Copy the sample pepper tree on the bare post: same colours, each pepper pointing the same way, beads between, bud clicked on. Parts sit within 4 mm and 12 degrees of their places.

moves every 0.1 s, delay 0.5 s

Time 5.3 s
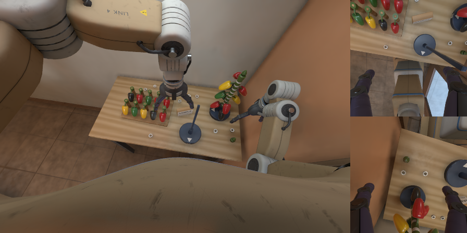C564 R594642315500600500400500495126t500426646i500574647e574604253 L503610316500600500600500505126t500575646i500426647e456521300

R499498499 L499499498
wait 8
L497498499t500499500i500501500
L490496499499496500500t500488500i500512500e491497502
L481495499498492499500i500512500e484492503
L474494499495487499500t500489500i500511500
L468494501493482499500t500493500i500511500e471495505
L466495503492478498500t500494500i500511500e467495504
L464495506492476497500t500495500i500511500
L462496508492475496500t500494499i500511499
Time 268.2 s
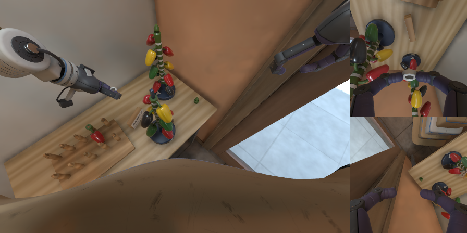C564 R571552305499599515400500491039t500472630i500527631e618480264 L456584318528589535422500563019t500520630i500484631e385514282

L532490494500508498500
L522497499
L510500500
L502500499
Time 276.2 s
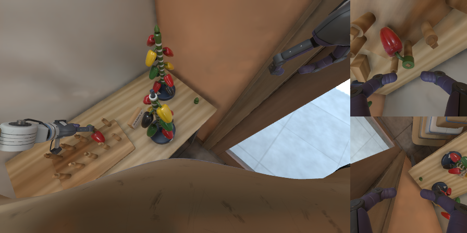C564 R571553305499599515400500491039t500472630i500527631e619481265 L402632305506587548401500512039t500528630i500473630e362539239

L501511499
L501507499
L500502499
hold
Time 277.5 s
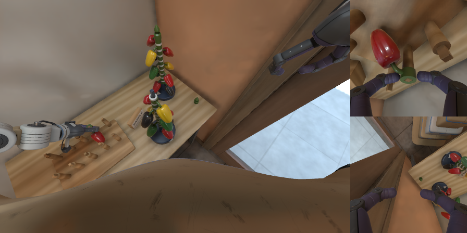C564 R571553305499599515400500491039t500472630i500527631e619481265 L402642308506587548401500512026t500522630i500479630e364543246

Lt500495497i500510496
Lt500490493i500520490
Lt500484489i500527483
Li500525484
Lt500482490i500525485
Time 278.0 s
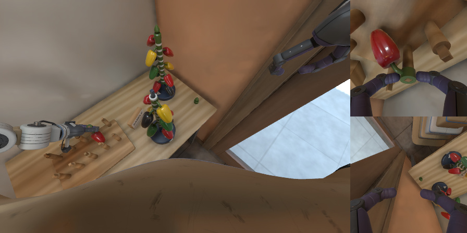C564 R571553305499599515400500491039t500472630i500527631e619480265 L402642308506587548401500512024t500519630i500478630e364543247

Lt500483490
Lt500484490i500524486
Lt500485491i500523487
Li500522488
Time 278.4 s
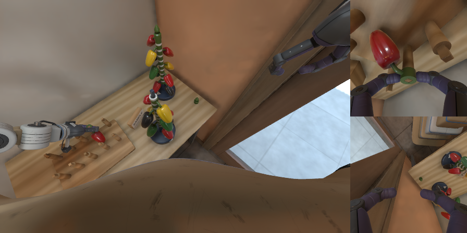C564 R571553305499599515400500491039t500472630i500527631e619481265 L402642308506587548401500512021t500519630i500481629e364543247

L501492499t500486492i500521489
L501481499i500520489
L501468499t500487492
L501457499i500519490
L506449501500504500500t500487493
L515447505499511500500
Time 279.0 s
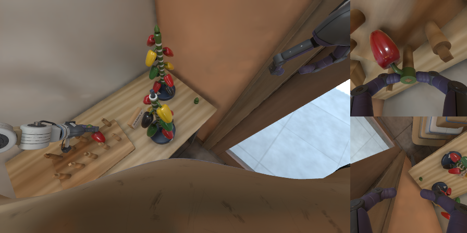C564 R571553305499599515400500491039t500472630i500527631e619480265 L402641308506588548401500512021t500519630i500481630e364543246

L526449508499518500500t500488493i500518490
L537456511498523501500
L545462513498526501500e507487541
L550465513498527500500e513483546
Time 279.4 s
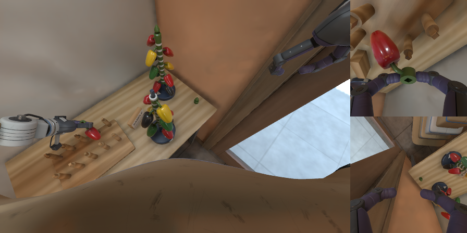C564 R571553305499599515400500491039t500472630i500527631e619480265 L403627308507587548401500513021t500518630i500481630e362539241

L553466511498527500500
L555467508498528500500
L555467504499528500500
L555467500499528500500
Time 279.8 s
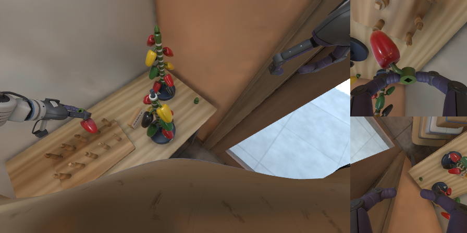C563 R571553305499599515400500491039t500472630i500527631e619481265 L418606313521588542411500545021t500518630i500481630e363533249

L553467496499527500500
L553466493499527500500e532476534
L552466491499526499500e534476530
L553465491499527499500e538477529
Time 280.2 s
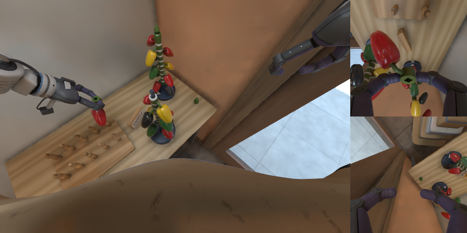C564 R571553305499599515400500491039t500472630i500527631e619480265 L438594316534589530432501573021t500518630i500481630e369527263

L550470491500526499500e540479525
L546478491500523499500
L538487492499517499500
L528496495499510499500
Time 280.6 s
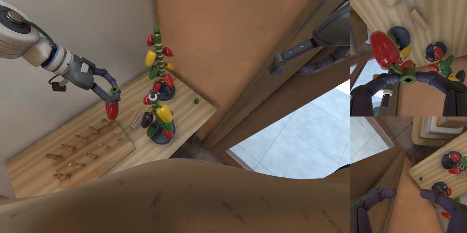C564 R571553305499599515400500491039t500472630i500527631e619480265 L461580314543589514466502594021t500519630i500481630e381517279

L515501497500505499500
L505501498
hold
hold
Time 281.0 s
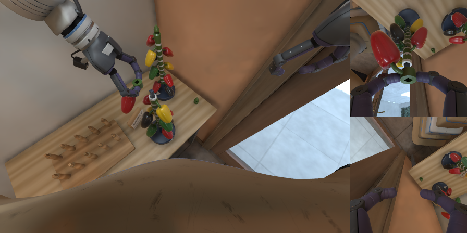C564 R571553305499599515400500491039t500472630i500527631e618480265 L484569309545589495504503600021t500519630i500481630e401507292

hold
hold
hold
L497500498
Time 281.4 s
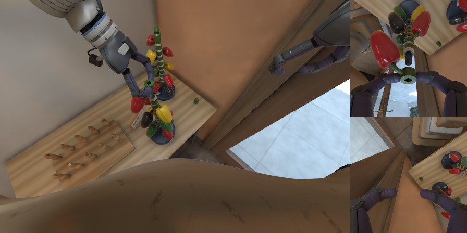C564 R571553305499599515400500491039t500472630i500527631e618480265 L488569309545589493509503600021t500519630i500481630e405507294

hold
hold
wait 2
L501501499501500501500
L501503499502500503500
